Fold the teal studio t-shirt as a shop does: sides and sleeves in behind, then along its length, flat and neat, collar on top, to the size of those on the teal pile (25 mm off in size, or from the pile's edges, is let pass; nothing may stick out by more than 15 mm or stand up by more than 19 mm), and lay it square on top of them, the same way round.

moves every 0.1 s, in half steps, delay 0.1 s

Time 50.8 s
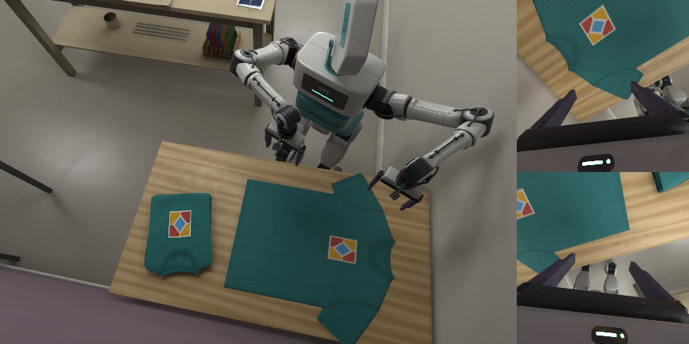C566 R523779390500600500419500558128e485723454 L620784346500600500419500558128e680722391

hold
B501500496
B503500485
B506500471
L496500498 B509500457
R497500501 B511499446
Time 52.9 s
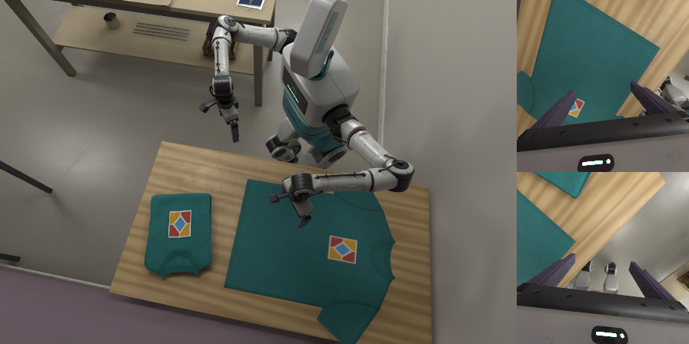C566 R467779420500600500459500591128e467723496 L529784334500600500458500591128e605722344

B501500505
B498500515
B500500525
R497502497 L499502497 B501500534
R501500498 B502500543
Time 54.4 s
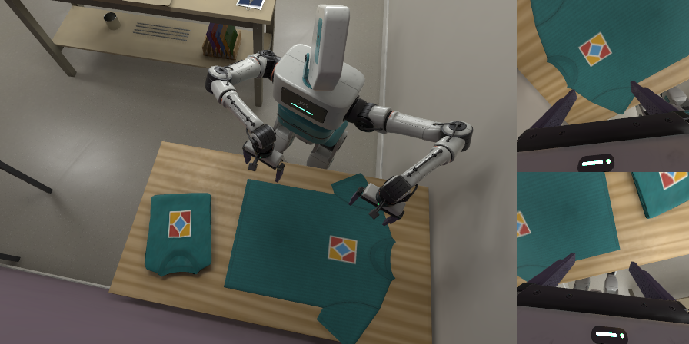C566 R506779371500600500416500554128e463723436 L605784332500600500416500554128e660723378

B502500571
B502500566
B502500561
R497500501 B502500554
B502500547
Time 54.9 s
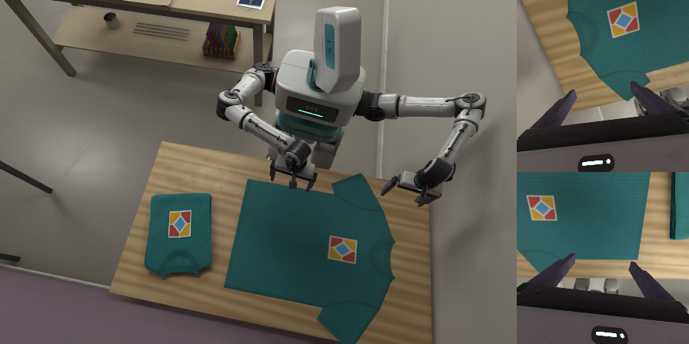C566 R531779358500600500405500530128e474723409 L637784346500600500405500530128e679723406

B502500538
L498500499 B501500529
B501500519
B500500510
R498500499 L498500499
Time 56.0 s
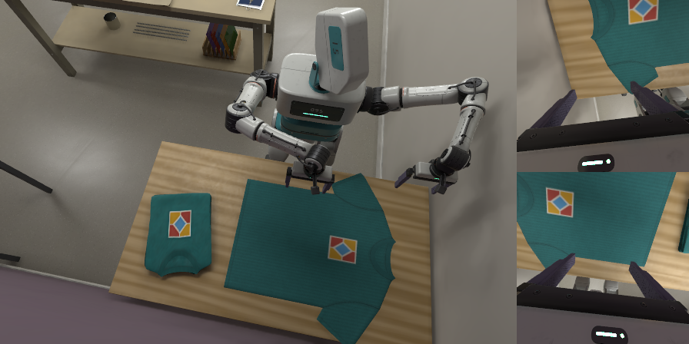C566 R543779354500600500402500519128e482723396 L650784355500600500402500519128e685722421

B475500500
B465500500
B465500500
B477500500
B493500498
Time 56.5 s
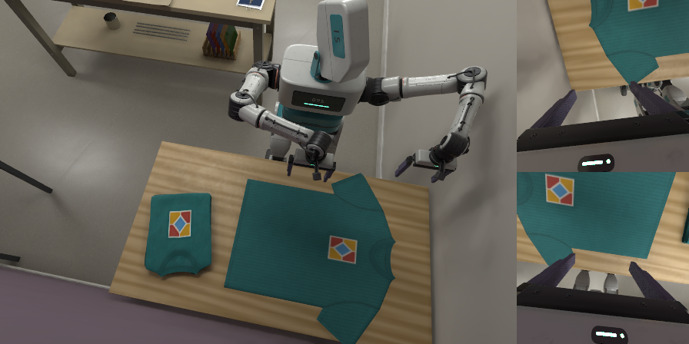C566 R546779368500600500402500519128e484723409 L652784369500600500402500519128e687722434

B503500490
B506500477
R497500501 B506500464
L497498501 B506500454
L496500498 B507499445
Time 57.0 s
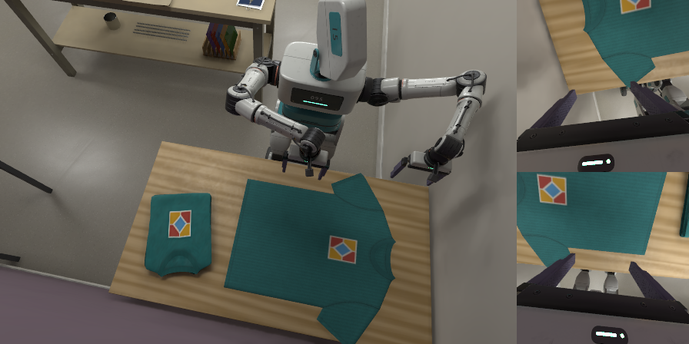C566 R539779370500600500403500525128e480723415 L645784363500600500403500525128e685722427

R498500499 B508499437
B508499431
B509500427
L500500500 B510500425
B510499426
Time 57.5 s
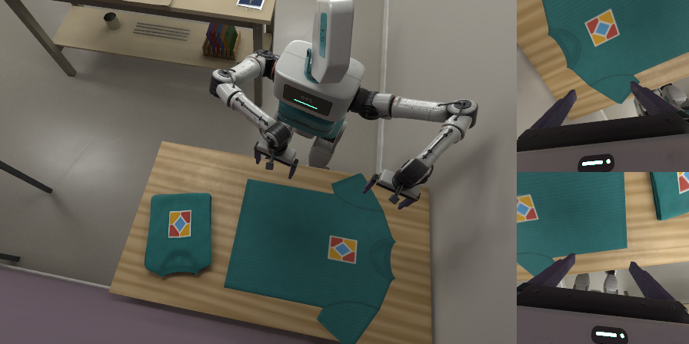C566 R514779374500600500411500546128e466723434 L616784345500600500411500545128e667722395

L498500499 B509499430
B508499435
B507500442
B506500451
L503500499 B505500461
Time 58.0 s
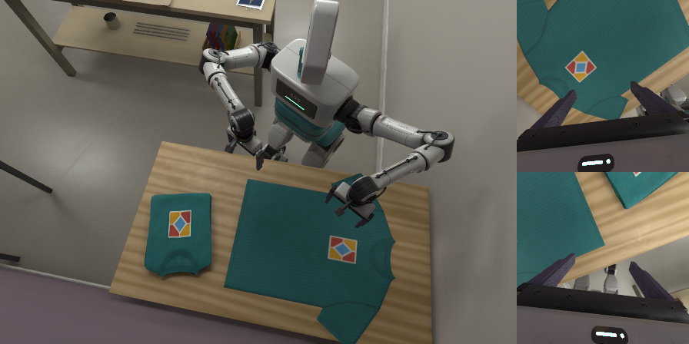C566 R485779388500600500428500569128e456723457 L574784330500600500428500569128e640722366

B504500472
R503500499 L502500501 B502500485
L504500500 B503500496
B508500501
B513500501
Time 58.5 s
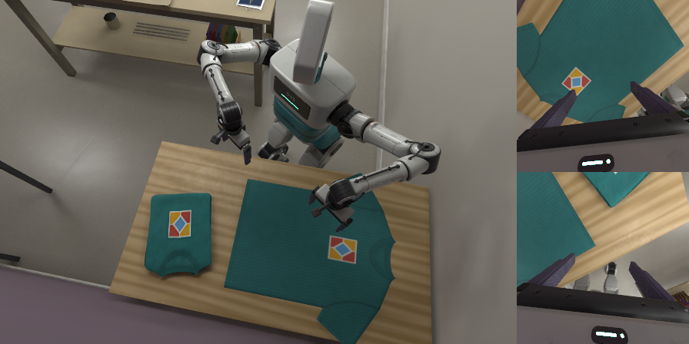C566 R477779394500600500435500576128e454723465 L560784328500600500434500575128e629722358

L496502498 B511500500
B505500503
B501500512
B500500525
R502500496 L503500499 B501500538
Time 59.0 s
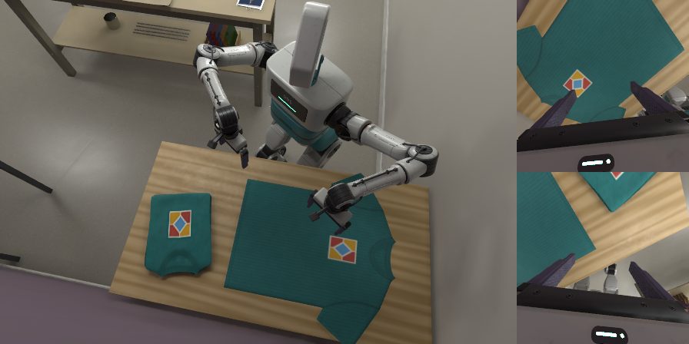C566 R475779390500600500433500574128e451723460 L560784326500600500433500574128e628722357

B502500549
B502500558
L502500501 B502500565
B503500570
B503500573
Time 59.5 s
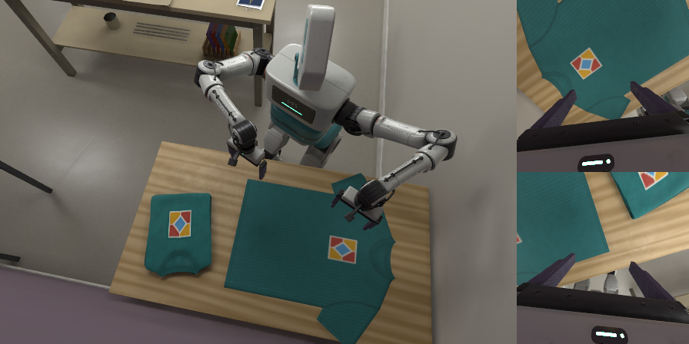C566 R490779374500600500420500560128e454723439 L586784329500600500420500560128e647723372

B503500574
R502500501 B503500573
B503500569
B503500563
B502500555
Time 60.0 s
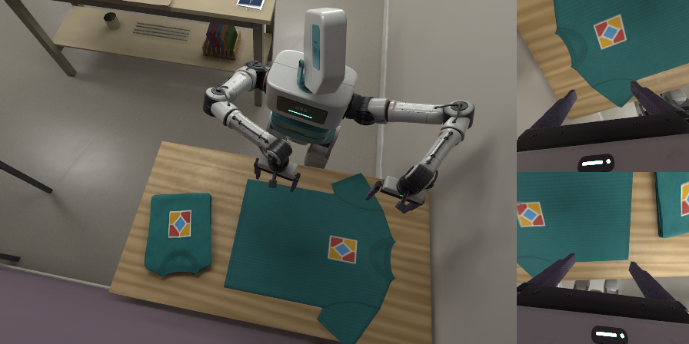C566 R517779358500600500406500535128e464723410 L622784341500600500406500535128e668723400

B502501546
B501501535
R498500499 B501500523
L498500499 B500499510
R496500500 L496500498
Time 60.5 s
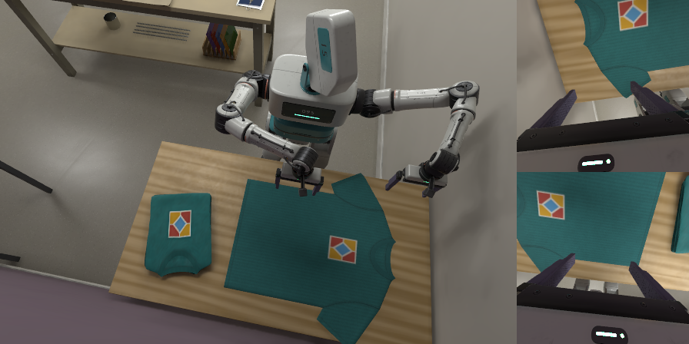C566 R534779353500600500402500520128e473723395 L640784352500600500402500520128e677723419

hold
hold
hold
hold
hold
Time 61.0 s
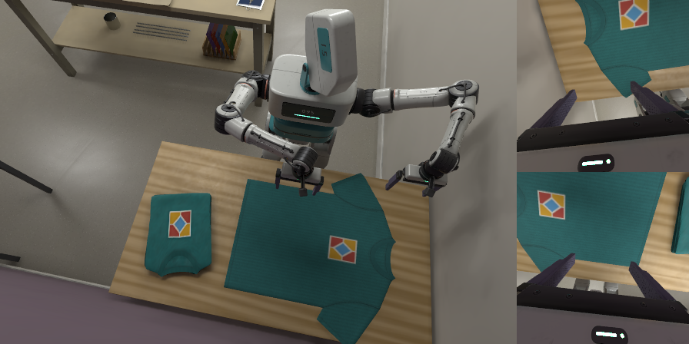C566 R534779353500600500402500520128e473723395 L640784353500600500402500519128e676722419

hold
L503500499
L508502501499502502500
L516502503499504502500
L523504501499504502500e510512513
L526508500498506504500e512514518
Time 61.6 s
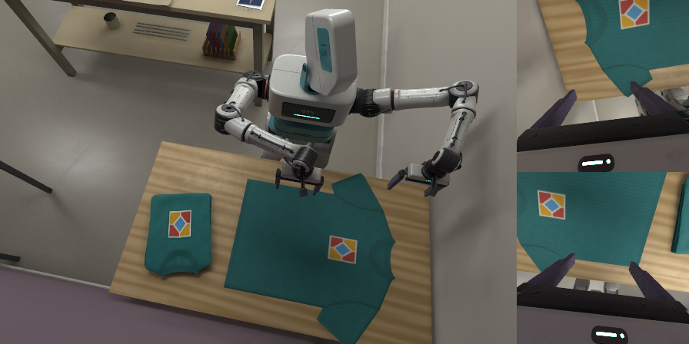C566 R534779353500600500402500519128e473723395 L643784353499600499402499521128e678724420

L530510502498508506500e515522520
L533512505498510506500e518530519
L533516505498514506500e519536517
L529522504498518506500e518540514
L527528503497520507500
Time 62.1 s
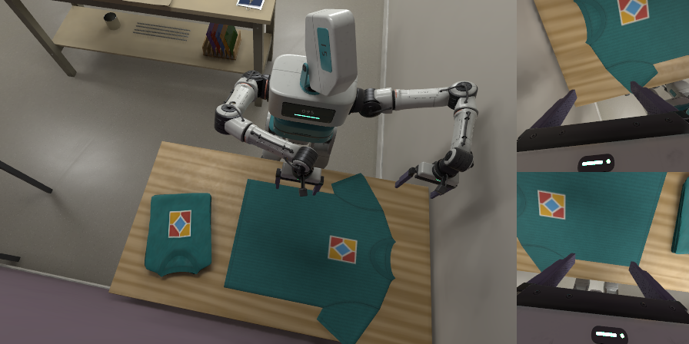C566 R534779353500600500402500519128e473723395 L650787354494600497405495530128e682732425

L522532501499522508500
L516536498499526508500e513550499
L509538495497530507500e512556492
L500538491497534507500e509556489
L492538488498538506500e504554476
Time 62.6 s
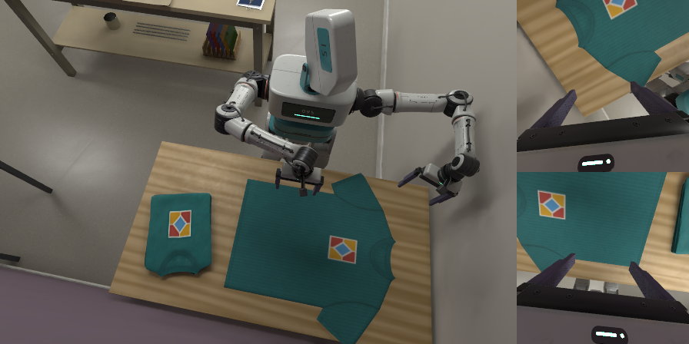C566 R534779353500600500402500519128e473723395 L656797353484599498417488555128e686746426

L483538484496540505500e502550470
L476534481497542503500e497544466
L473528477496544500500
L470524474494546499500e490532458
Re500496500 L469516471494546498500e486522457
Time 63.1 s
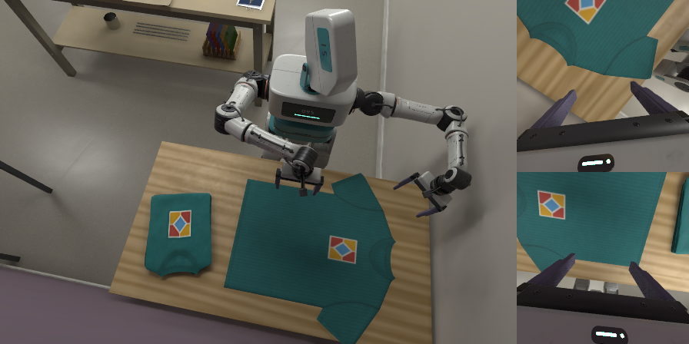C566 R534779353500600500402500519128e473723395 L650807348480598502446488584128e686759417

L469510471493546495500e485514454
Re502500501 L468504469492546492500e483506453
L471500472492542492500e483502458
L477494473493538491500e484496461
L480492476496536489500e484490462
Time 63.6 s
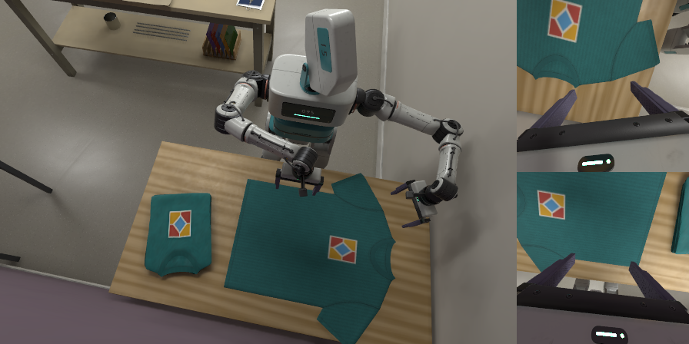C566 R534779353500600500402500519128e473722395 L641809340487599503486495599128e681762405

L484490478494532489500e484488467
L487490479495528491500e487488475
Re500498500 L490490483495524491500e487486479
L493490486497518492500e489490484
L494492489499512493500e490492487
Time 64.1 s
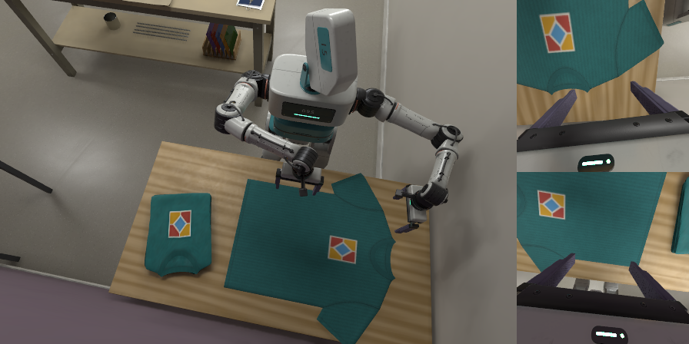C566 R534779353500600500402500519128e473722396 L638806334497600501513499599128e677759396

L497494492498508495500e493490491
hold
L500498500500502500500
hold
hold
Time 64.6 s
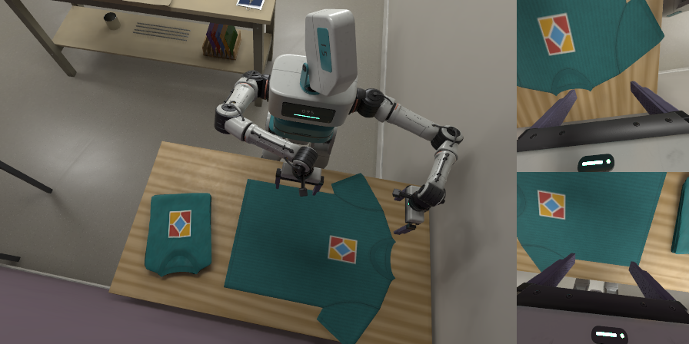C566 R534779353500600500402500519128e473722396 L637805333500600500519500598128e675757394

R482502497496500500500
R459504493493500501500
R444504489490500502500
R434506487488500503500
R423508486486500503500
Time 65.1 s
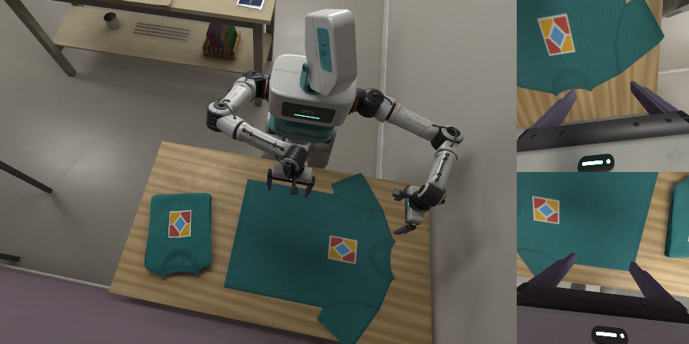C566 R524780351499600494402500519128e466723398 L637805333500600500519500598128e675757394

R413508484483500504500
R408508482481500503500
R408508482481500503500e433512545
R409510483483500504500e438512547
R411508483482500505500 L500500500
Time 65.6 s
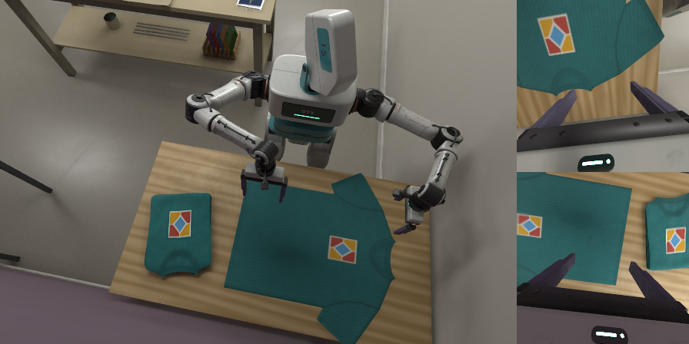C566 R502782347497598479402501519128e447726408 L637805333500600500519500598128e675757394

R419506485485500504500
R429506487488500503500
R441504490489500504500
R456504492490500502500
R476502496
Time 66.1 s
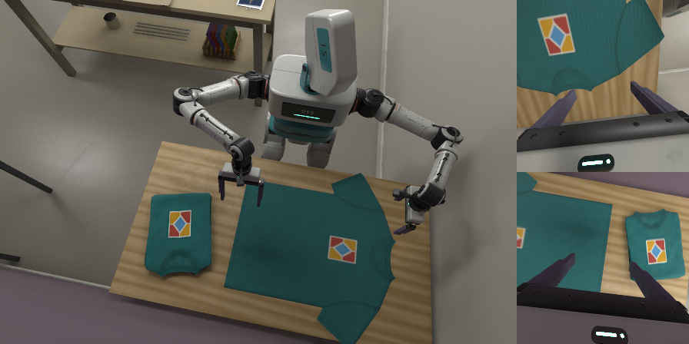C566 R480784343493593464402500519128e433731419 L637805333500600500519500598128e675757394

hold
hold
hold
R501502503501496503500 L500502500
R503504503501490503496 L500506500500500500495
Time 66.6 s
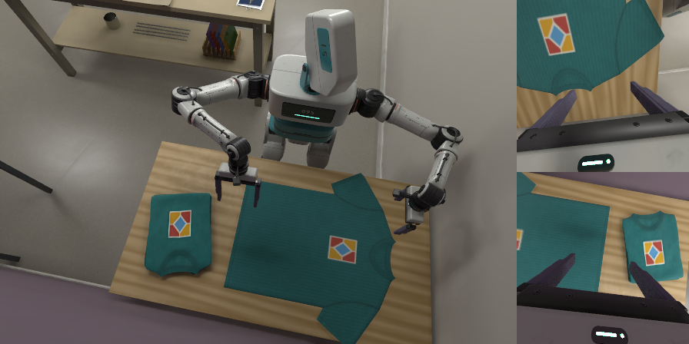C566 R478784342493593463402500518128e432732421 L637805333500600500519500598128e675757394

R504506506504486502500 L500508500
R505508509504484502492 L500508500500500500491
R505510509504484502500 L502510501
R507512509505480504496e499498502 L502514501500500500487
R507514509507478505500 L501514498
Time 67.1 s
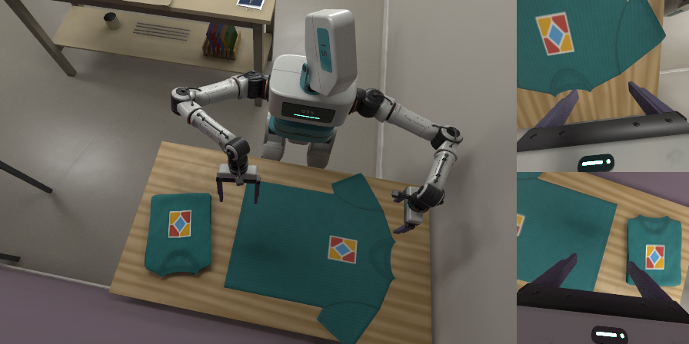C566 R479786344496594465400498506120e431734422 L637807333500600500519500598119e676758395

R506518511507476505495 L501516498500500500495
R506522511507474505500 L502518501
R507524514507472505494 L502520501500500500494
R507526514507470505500 L501520498
R507530514507468503495 L500522500500500500493
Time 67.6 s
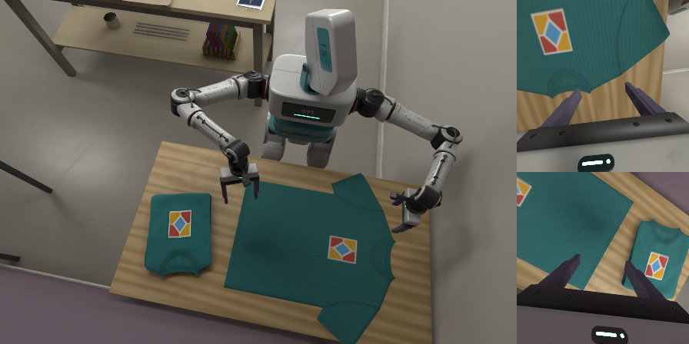C566 R481791347499595470402493481105e430735421 L638811333500600500519500598104e676759395

R507534514509468504500 L500524500
R506536516508466506494 L503526499497500501494
R506538516508464508500 L503526499
R506540516508464506493e501510494 L502528501500500500493
R507544514508466506500e501510494 L500528500
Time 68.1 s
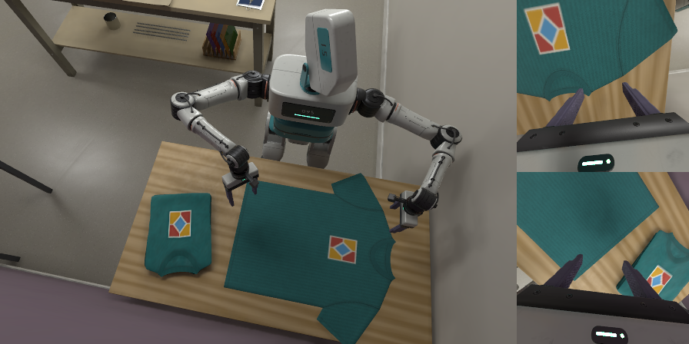C566 R483802352503598479416491447087e429740420 L638819333500600499519501598084e677761397

R505546513508466506494e501514492 L500530500500500500493
R504546515508464506500 L500530500
R503548514508464506494 L500528500500500500494
R503548514508464506500 L500530500
R503548512508466506495 L500530500500500500494
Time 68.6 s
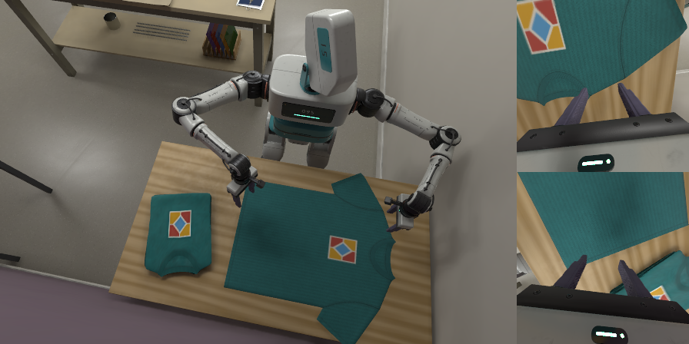C566 R484815356503599488439492421075e430744418 L638827333500600500519500598071e677762397

R503546512508468506500 L501528498
R502546512507468505495 L500528500
R502544512507470505500 L500528500
R502542512507472505500e507508488 L500526500500500500497
R501542507505480504500 L500526500
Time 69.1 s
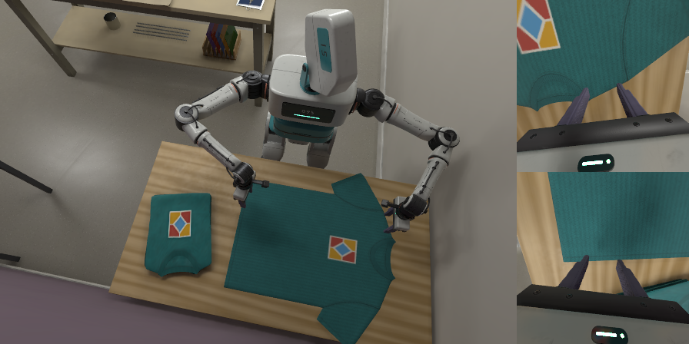C566 R485827359501600495464496407065e431749414 L638835333500600500519500598065e677764397

R501542507504488502497 L500524500
R502540510503490499500 L500522500
R501538507501492498500 L500520500
R500536504503494499500 L500520500
R501532503502494501500 L500518500500500500497
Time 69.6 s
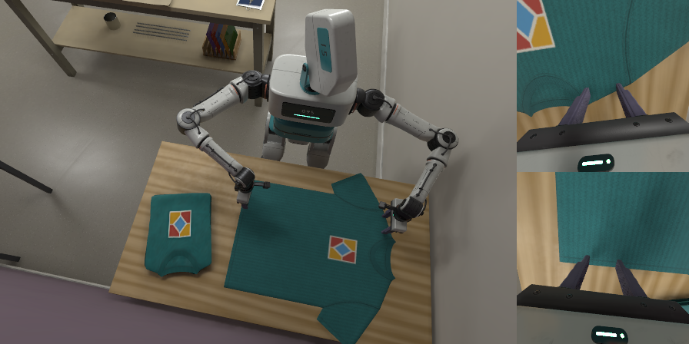C566 R485839361500600499478499403062e432753412 L638842333500600500519500598062e677766397

R501528503500494500500 L502514501500500500497
R500522504500496500497 L500510500
R499512502500500500497 L500506500
R500504500500500500497
R500500500 L500500500500500500497
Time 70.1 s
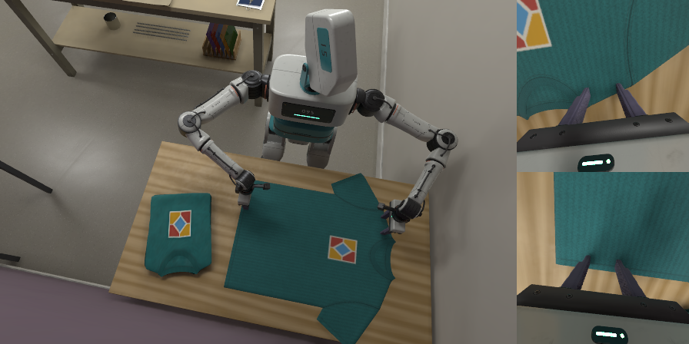C566 R486845362500600500481500402059e433757411 L638845333500600500519500598062e677767397

L500500500500500500497
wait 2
R500502500 L500502500
R500504500 L500504500
R500506500 L500506500
R500506500 L500506500
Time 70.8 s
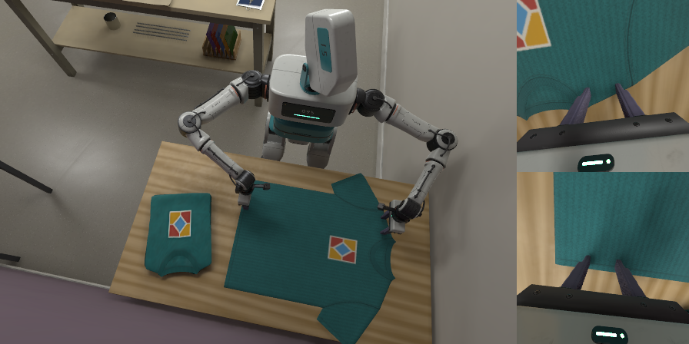C566 R486845362500600500481500402059e433757411 L638845333500600500519500598059e677767397

R500508500 L500508500
hold
R500508500 L500508500
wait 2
R500506500500500500494 L500506500500500500494
R500504500500500500490 L500504500500500500490
hold
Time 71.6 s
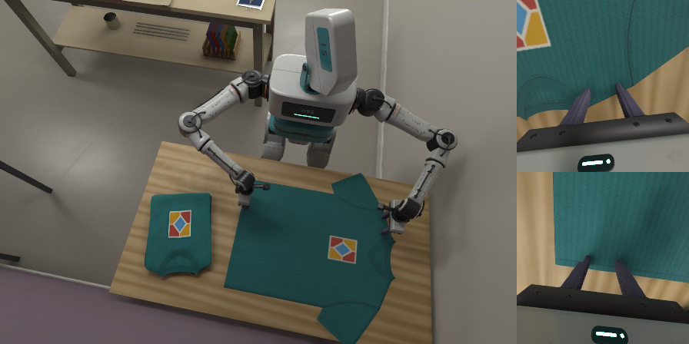C566 R486845362500600500481500402059e433757411 L638845333500600499519501598059e677767397

hold
L500504500500500500497
R500504500500500500497
hold
R500504500502500501495 L502504501500500500495
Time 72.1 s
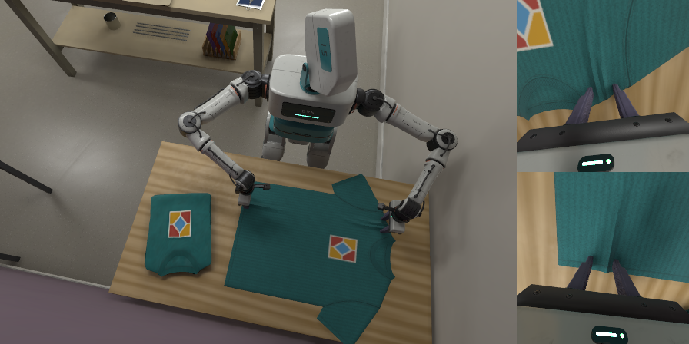C566 R486845362500600500481500402046e433757411 L638845333500600499519501598047e677767397

hold
hold
R499504502500500500494 L500504500501500498494
hold
hold
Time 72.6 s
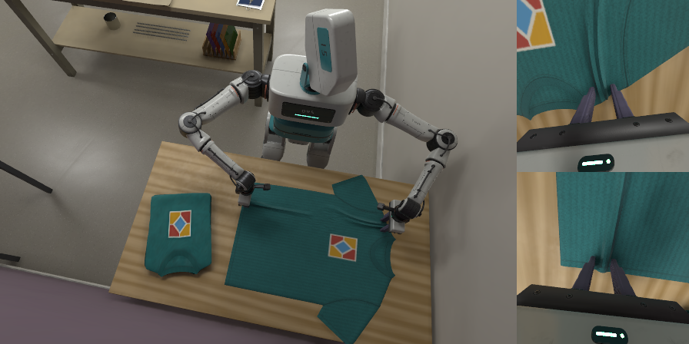C566 R486845362499600500481500402036e433757411 L638845333500600499519501598036e677767397

R499504502501500498493 L502504501502500501493
hold
L502504501500500500500
hold
R499506502500500500495 L499504502500500500494
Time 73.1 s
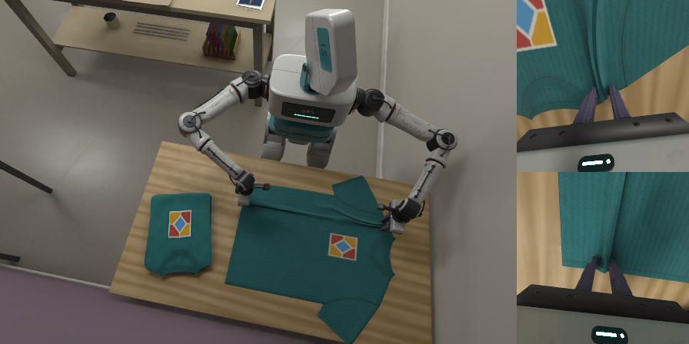C566 R486845362500600500481500402029e433757411 L638845333499600499519501598029e677767397

hold
hold
R499504502502500501500 L502506501
R499504502502500501493 L502504501501500498494
hold
hold
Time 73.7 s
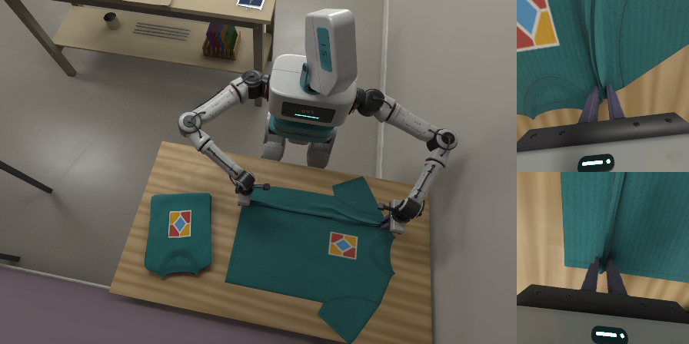C566 R486845362500600500481500402017e433757411 L638845333500600499519501598018e677767397

hold
R500506500500500500494 L500506500502500501494
hold
L502504501500500500500
hold
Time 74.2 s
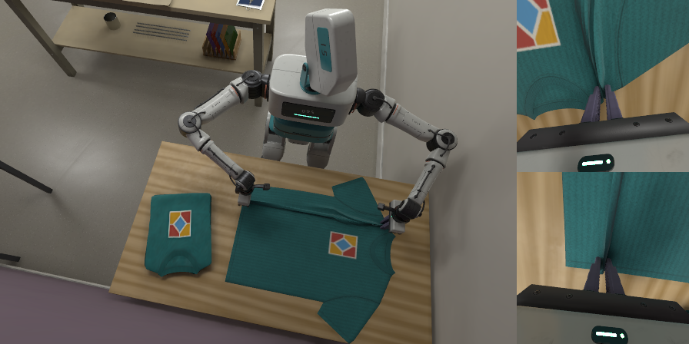C566 R486845362500600500481500402012e433757411 L638845333499600500519500598012e676767396

R499504502502500501494 L502506501500500500494
R499504502500500500494 L502506501501500498494
R500506500500500500500
hold
hold
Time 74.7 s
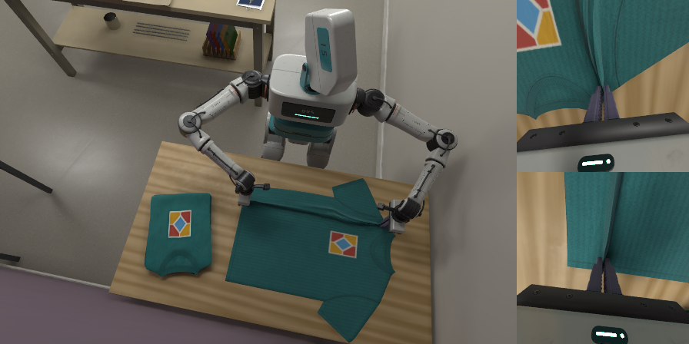C566 R486845362500600500481500402005e433757411 L638845333500600499519501598006e677767397

R499506502500500500490 L501504503500500500490
hold
hold
hold
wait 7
R498500499 L501500498
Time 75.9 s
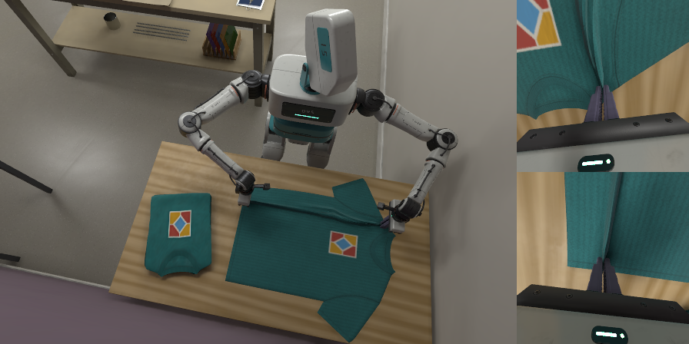C566 R486845362500600499481499402004e433757411 L638845333500600499519501598005e677767397

R498494499 L501494498
R497486497 L502484496
R497476497497500501500e498482504 L502476494497498501500
R496470494 L501472492
R497466492497500501500 L500468489496500500500e502486501
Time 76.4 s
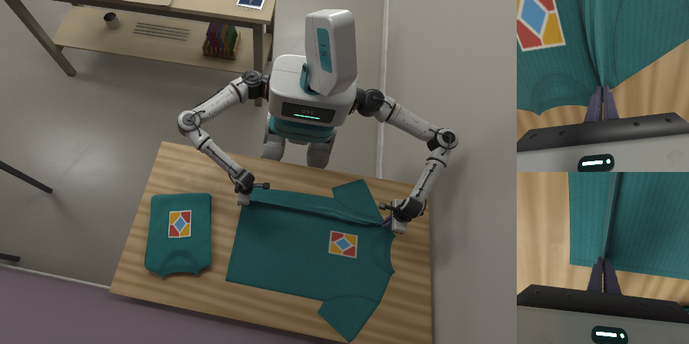C566 R485841361500600498481498402004e432755412 L638842332499600498518502598005e677767397

R494462489496500500500 L501462487496500500500
R495460487495500502500 L501458487496500500500
R495456482495500502500 L499456482494500499500
R494454480495500502500 L497454477493500501500
R493450475493500501500 L496450474493500501500
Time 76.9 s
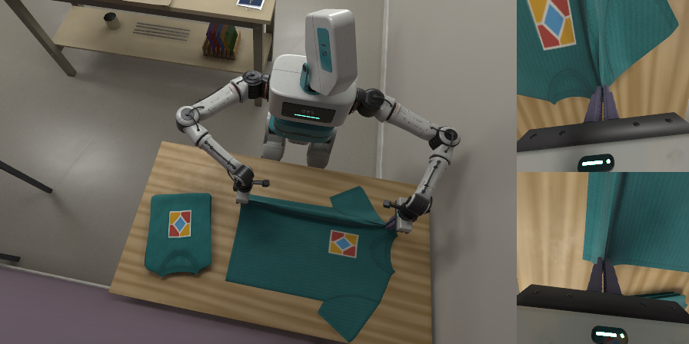C566 R484830357499600494482494402004e432751413 L638830328499600493519507598005e677764397

R493448471493500501500 L495448472493500501500
R493448466493500501500 L495446467493500501500
R494446465492500503500e508474497 L494446465493498501500
R494446465490500502500e511472496 L493446462491498500500
R492446464490500502500 L494448463491500500500
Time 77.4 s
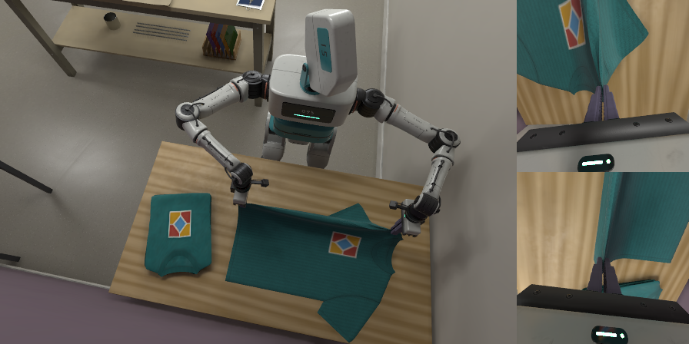C566 R482815349497599487482487403004e433745413 L636815319497599487518513597005e675761393

R493448462490502502500 L494448463490500502500
R493448462490502502500 L493448462488500502500
R493452462490500502500 L493452462488500502500
R492454464490500502500 L493454462490500502500
R492456464490500502500 L494456463491500500500e485480485
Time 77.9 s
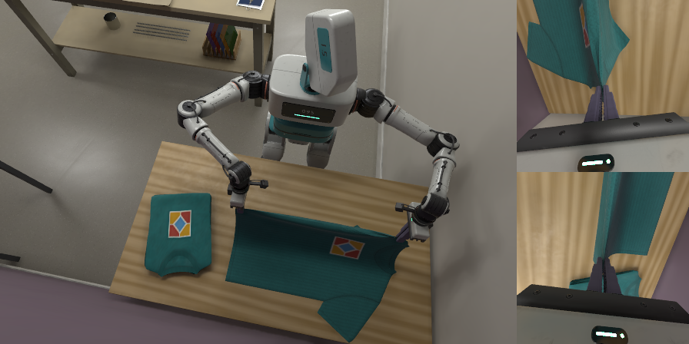C566 R480801338496598479482478404004e436740411 L634801308495597478518523596005e671758388

R492458464490500502500 L494458465491500500500
R494462465490500502500e511482496 L493460466491500500500
R493464466490500502500e511482496 L495466467491500500500
R493470471493500501500e511488494 L496470470491500500500
R494474473493500501500 L496472474493498501500
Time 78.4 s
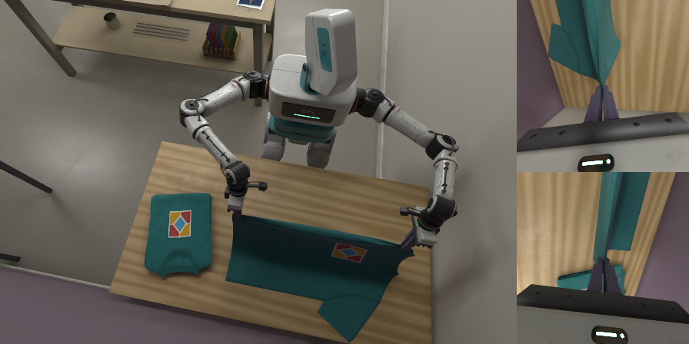C566 R478791329494596471482470406004e439736410 L632791299494595471518530594005e666753383

R497476477 L496476479495498502500
R497480481495500502500 L497482481496500500500
R496486485 L498486484496500500500
R496490489497500501500 L498490488
L500494496
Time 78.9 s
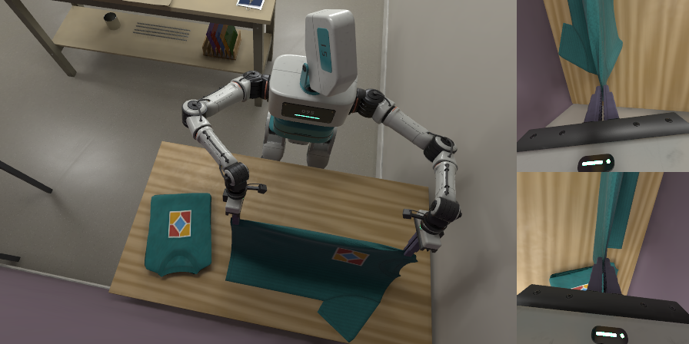C566 R477785323494594468483467407004e442734408 L631785294493594467517534593005e663752380

L501498498498500499500
R500500500
hold
hold
hold
